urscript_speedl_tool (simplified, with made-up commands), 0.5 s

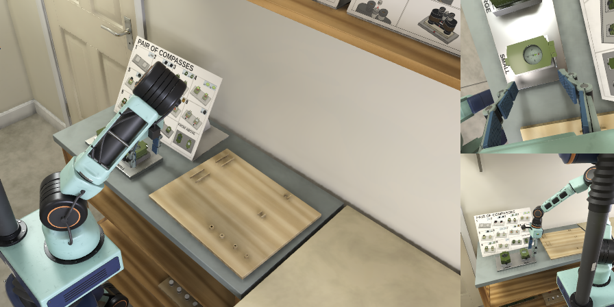R -259 1086 1247, -14 98 15, 70 -1 72, 84. Base. Camera 1147, 1 65 76, 100 -2 0

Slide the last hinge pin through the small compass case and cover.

speedl(in_tool([0.015, -0.005, 0.001, 0.00, 0.00, -0.02]), a=5)
rq_move(100)
set_base([0.000, 0.000, 0.000])
